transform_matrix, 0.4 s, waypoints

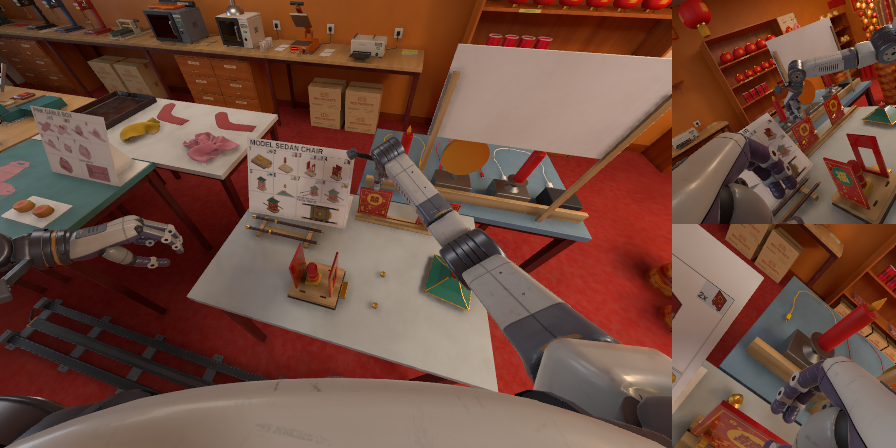R 743 -149 982, 0 0 -100, 97 -26 0, 23, tips 15 28 125, 24 66 126, 7 65 125, -10 41 66, -22 39 59. L 371 351 1117, 10 -47 -88, -64 64 -42, 23, tips 15 -28 124, 24 -66 125, 6 -66 126, -10 -40 66, -21 -39 60. Base. Head 0 51. Camera 126 0 1525, 63 0 -78, 0 -100 0
right matrix: 0.260 0.966 -0.002 0.743 0.966 -0.260 0.001 -0.149 0.001 -0.002 -1.000 0.982; gripper: 0.023; thumb: 0.015 0.028 0.125; index: 0.024 0.066 0.126; middle: 0.007 0.065 0.125; ring: -0.010 0.041 0.066; little: -0.022 0.039 0.059
left matrix: -0.759 -0.643 0.103 0.371 -0.606 0.640 -0.473 0.351 0.238 -0.421 -0.875 1.117; gripper: 0.023; thumb: 0.015 -0.028 0.124; index: 0.024 -0.066 0.125; middle: 0.006 -0.066 0.126; ring: -0.010 -0.040 0.066; little: -0.021 -0.039 0.060
base: 0.000 0.000 0.000
head: 0.001 0.895

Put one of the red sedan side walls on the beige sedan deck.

right matrix: 0.267 0.964 -0.002 0.742 0.964 -0.267 0.001 -0.149 0.000 -0.002 -1.000 0.943; index: 0.024 0.067 0.126; ring: -0.010 0.040 0.065; little: -0.021 0.039 0.059
left matrix: -0.760 -0.642 0.102 0.371 -0.605 0.642 -0.471 0.351 0.237 -0.420 -0.876 1.118; gripper: 0.024; thumb: 0.015 -0.027 0.125; ring: -0.010 -0.041 0.065; little: -0.021 -0.039 0.059
